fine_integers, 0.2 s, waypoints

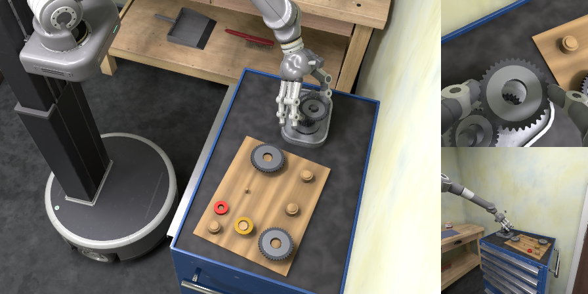R 792 14 122, 48 -42 -77, -64 -77 2, 75, tips 0 -50 176, 30 95 176, 0 48 178, -30 94 177. Base. Camera 739 -867 1210, -13 52 -84, 97 25 0
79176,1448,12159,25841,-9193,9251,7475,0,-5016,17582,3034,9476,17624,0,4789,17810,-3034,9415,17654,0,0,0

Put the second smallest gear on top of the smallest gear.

78647,6229,12781,25242,-10117,9057,5977,0,-2522,17103,3034,9482,17617,0,974,16814,-3034,9403,17662,-9,0,3
